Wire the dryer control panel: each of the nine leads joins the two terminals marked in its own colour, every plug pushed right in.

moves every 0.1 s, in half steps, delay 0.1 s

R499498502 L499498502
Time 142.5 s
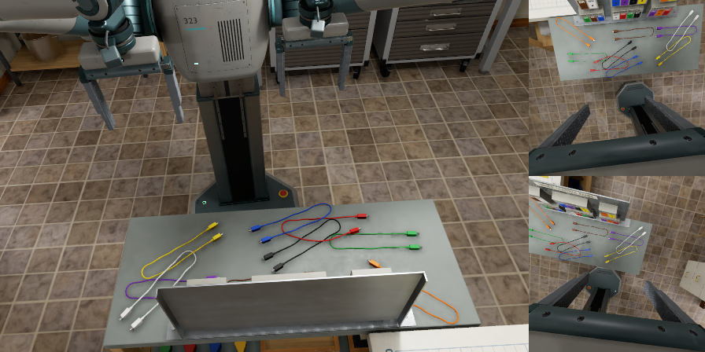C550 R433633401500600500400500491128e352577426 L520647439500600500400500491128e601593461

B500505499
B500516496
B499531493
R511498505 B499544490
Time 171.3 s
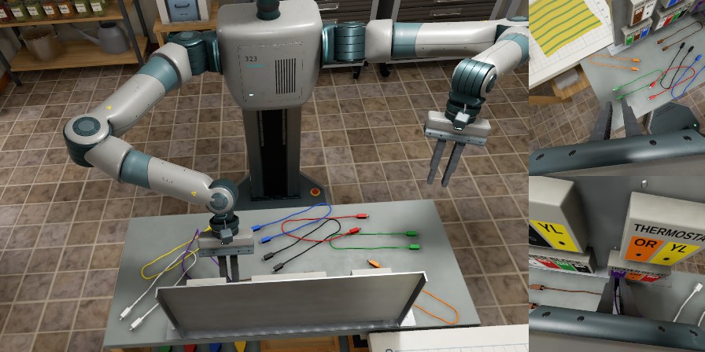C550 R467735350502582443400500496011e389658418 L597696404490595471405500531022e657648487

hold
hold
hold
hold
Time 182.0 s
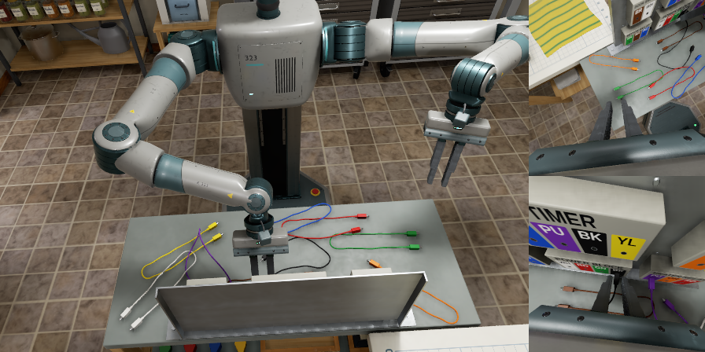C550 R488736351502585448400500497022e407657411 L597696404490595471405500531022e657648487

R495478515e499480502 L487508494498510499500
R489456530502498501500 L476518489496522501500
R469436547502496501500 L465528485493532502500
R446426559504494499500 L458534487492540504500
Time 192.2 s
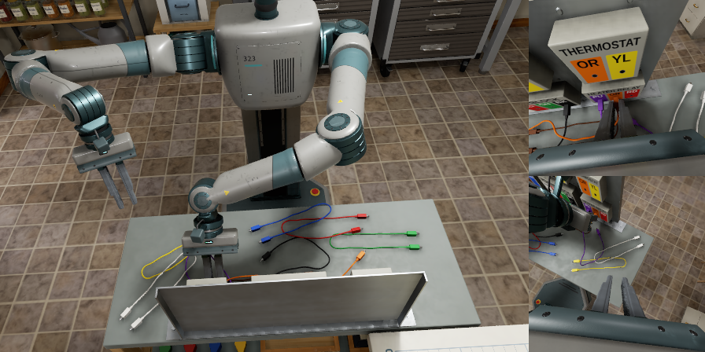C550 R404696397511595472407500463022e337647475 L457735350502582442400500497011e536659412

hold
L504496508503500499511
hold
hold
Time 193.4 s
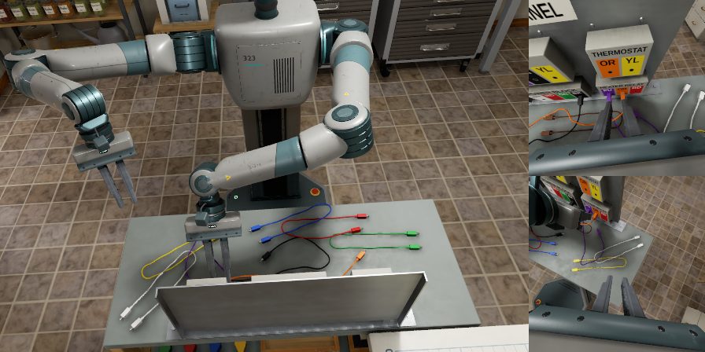C550 R404696398511595471407500463022e337647476 L464724359508582443401499485022e543650412

L601454538501452498500e535462502
L605462532500452500500e537470501
L604470530500450500500e537480501
L606474529501450498500
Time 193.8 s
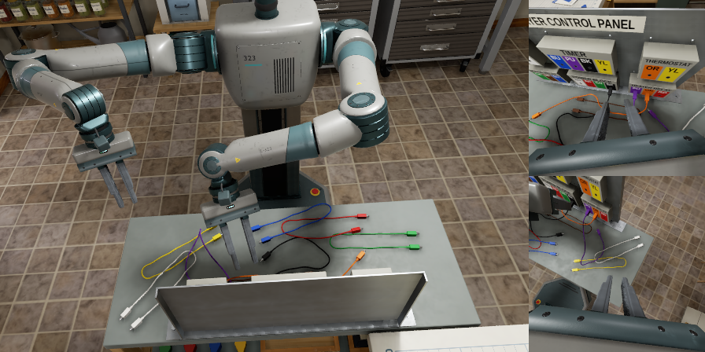C550 R404696397511595471407500463022e337647476 L482716365523582448409499459035e550644412

L607480527501450498500
L604486528503452499500e541480504
L605492526500452500500e537466507
L604498528500452500500e534458511
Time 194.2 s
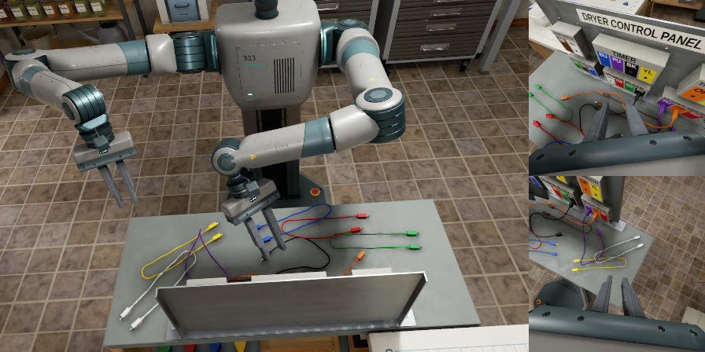C550 R404696397511595471407500463022e337647476 L500714369538582457425500434035e558640413

L604506528500452500500e539466510
L604514528502452501500e542484507
L603522525500452500500e543502503
L603530525501452498500e545506503
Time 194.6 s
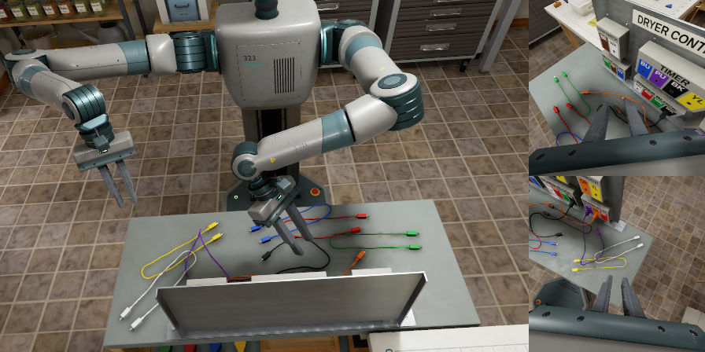C550 R404696398511595471407500463022e337647476 L518715374548582469447499415035e566636415

L602536527501452498500e540498506
L602540527500452500500e544506505
L599544526500452500500e549520503
L595548525502452501500
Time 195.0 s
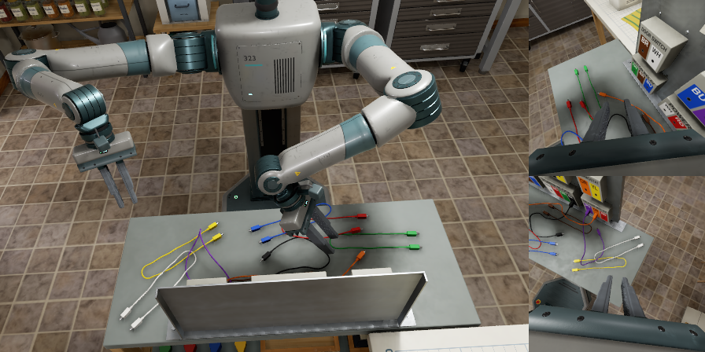C550 R404696397511595471407500463022e337647476 L536722378555582485474500403035e575637416

L585550522502452501500
L575550521500454500500
L554544517500462500500
L536536511500470500500
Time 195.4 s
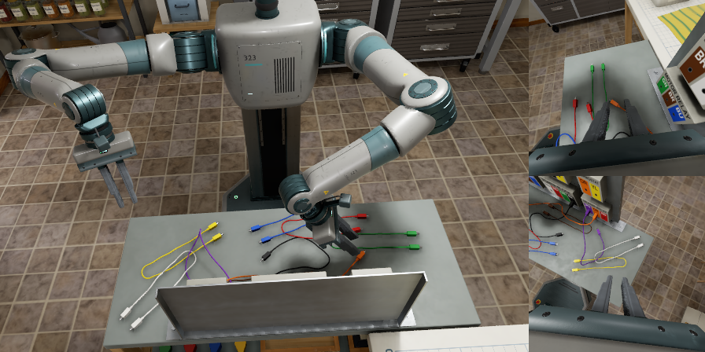C550 R404696397511595471407500463022e337647476 L550731382557582502502500400035e583644416

L519524508500480500500
hold
hold
hold
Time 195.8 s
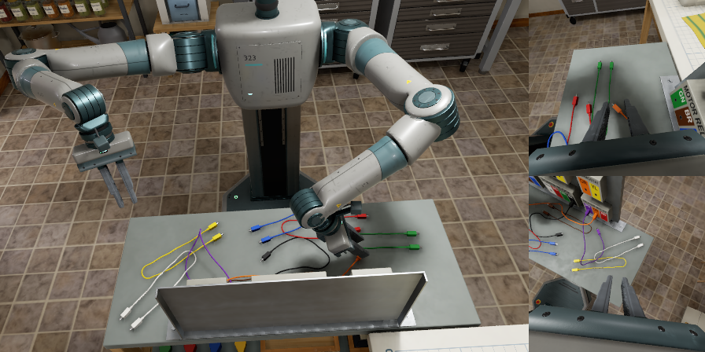C550 R404696397511595471407500463022e337647476 L553735382556582508514500401035e584647416

L501522503498490499500
L501544504498482499500
L500560506500480500500e482542490
L499556504500486500500
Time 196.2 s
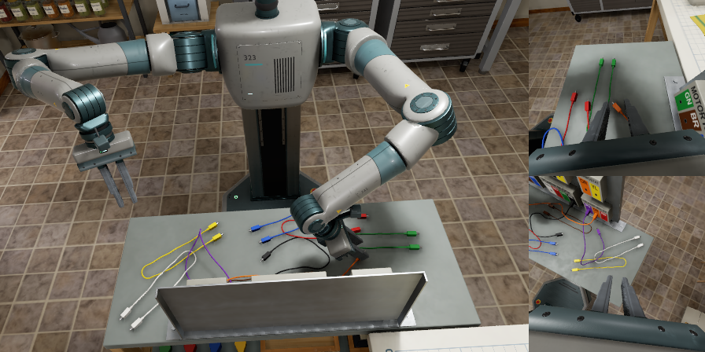C550 R404696397511595471407500463022e337647476 L553741383556582513522500402035e583651415

L499542504
L499526504
hold
L503504503
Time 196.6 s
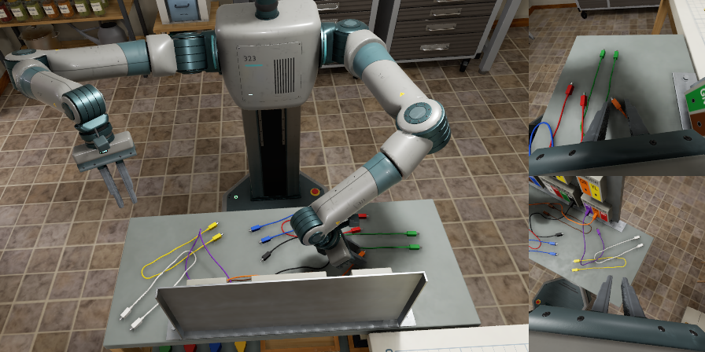C550 R404696397511595471407500463022e337647476 L553747383556582514525500403035e581655414

hold
L502500501500500500465
hold
L501498503
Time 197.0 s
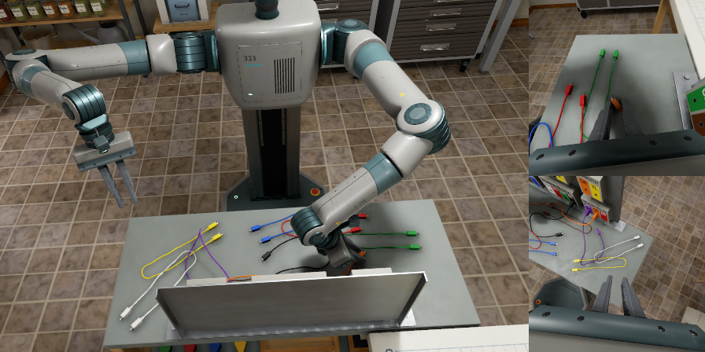C550 R404696397511595471407500463022e337647476 L553747383556582514525500403011e581655414

hold
hold
hold
L497472501500506500500
L490446499500512500500
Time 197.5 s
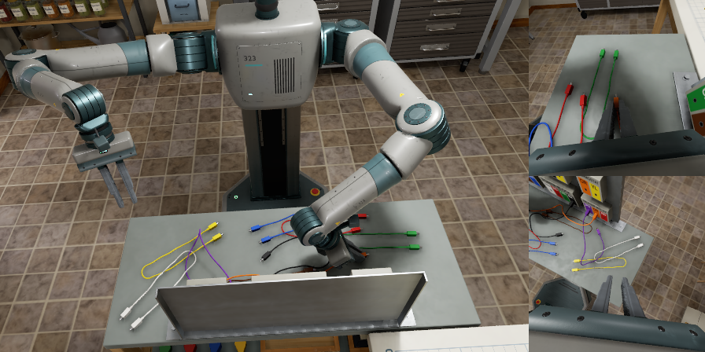C550 R404696397511595471407500463022e337647476 L553747383556582514525500403011e581655414

L474424496500524500500
L459420496500534500500
L445428494500542500500
L442440491501544498500e458454500
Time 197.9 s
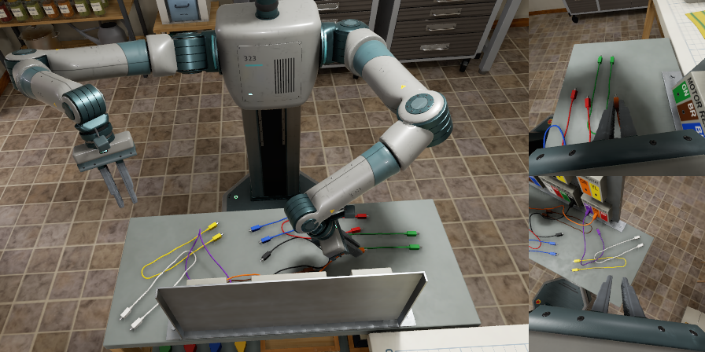C550 R404696398511595471407500463022e337647476 L548735382557582505509500400011e579646415

L438454489501546498500
L436462489500546500500
L436468491500548500500
L436472491500546500500
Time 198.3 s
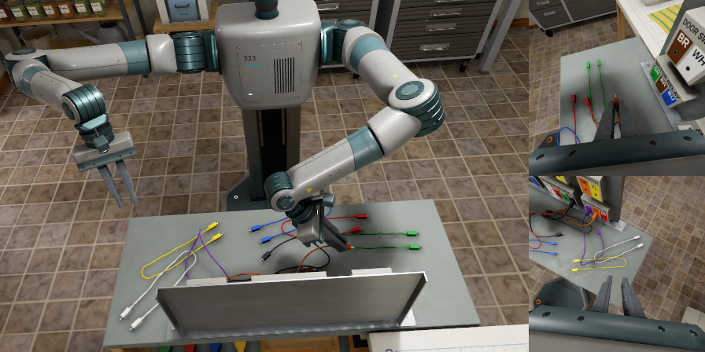C550 R404696397511595471407500463022e337647476 L536727380557581489481500402011e572639415

L434476490498546499500
L432476490498546499500
L430476489500548500500e464478501
L428478488500548500500e463476503
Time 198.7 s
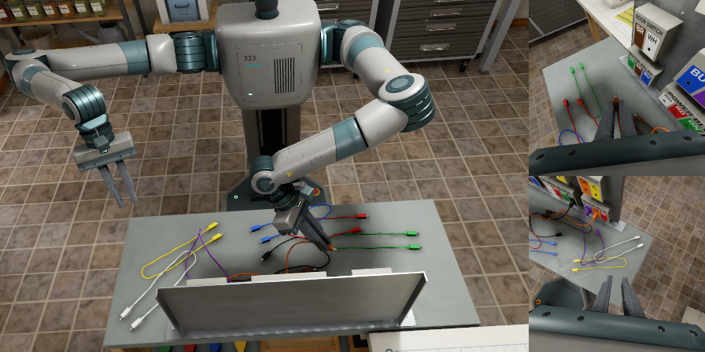C550 R404696397511595471407500463022e337647476 L524723378552581473454500411011e566636415

L426478488500548500500e466482502
L424478489497546501500e466486502
L420478488497546501500
L416478487499546502500
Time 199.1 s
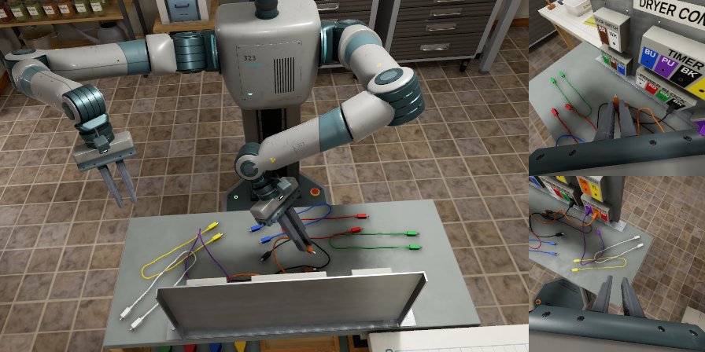C550 R404696397511595471407500463022e337647476 L511719375543581459431500428011e560632415

L410476485500548500500
L405474483500548500500
L398474483498548499500e457492504
L395472482497546501500e453492504
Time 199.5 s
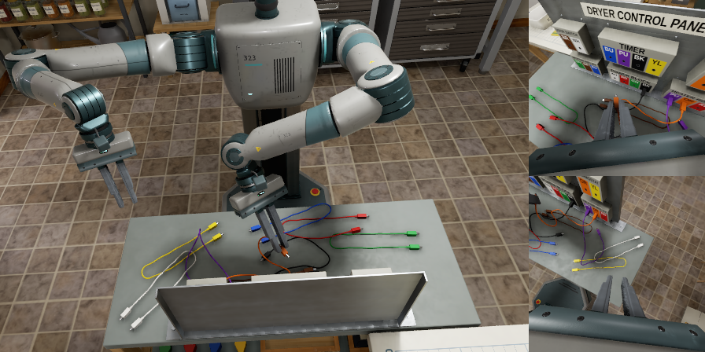C550 R404696397511595471407500463022e337647476 L495715372529581449413500451011e554631416

L389470478497546501500e450492506
L387470472497546501500
L390474458497546501500
L400480444499544502500
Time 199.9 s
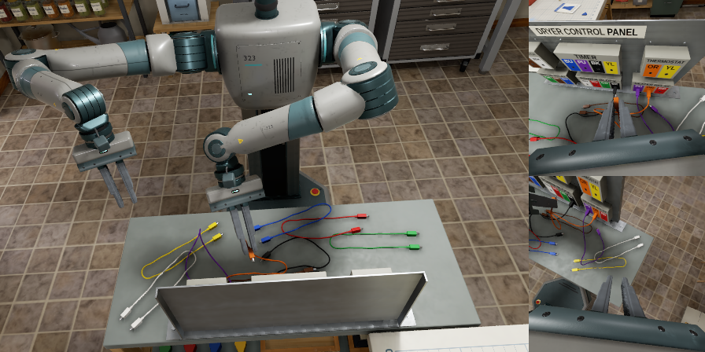C550 R404696398511595471407500463022e337647475 L475710368514580442403500477011e545630417

L428490434499534502500
L459496437497524501500e483524495
L484500457e489516496
L498500480
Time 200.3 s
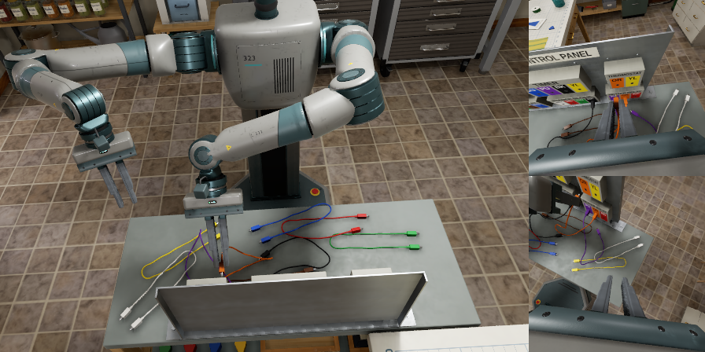C550 R404696397511595471407500463022e337647475 L463709358503580441400500495011e542633416

L501498496
hold
hold
hold
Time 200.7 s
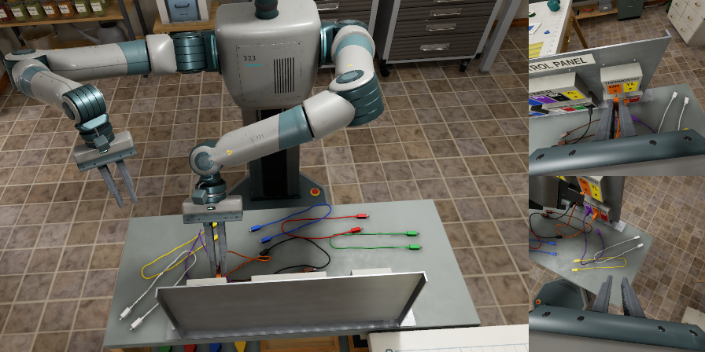C550 R404696398511595471407500463022e337647476 L462709355502580440400500497011e542634416

hold
hold
L501498496
L501498490502500501500
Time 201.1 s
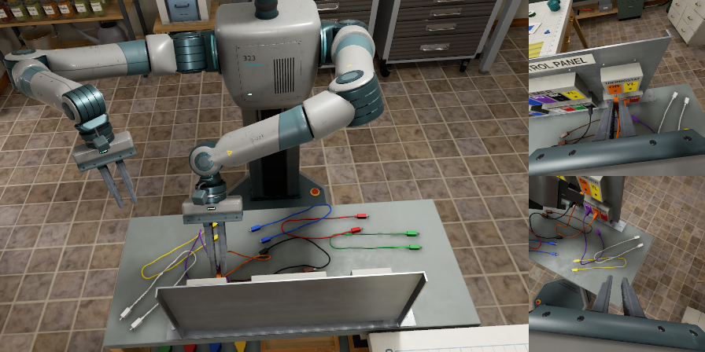C550 R404696397511595471407500463022e337647476 L462709355502580440400500497011e542634416

L501498484
L503498482
L504498480
L503498478498500499500
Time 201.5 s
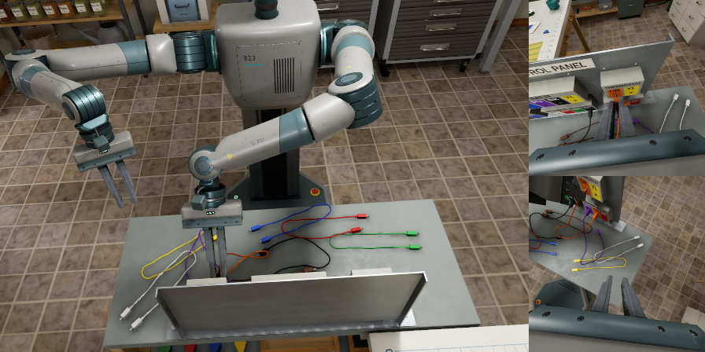C550 R404696398511595471407500463022e337647475 L462709352502581441400500497011e541635415

L503498470
L503498463
L505498464
L504498474
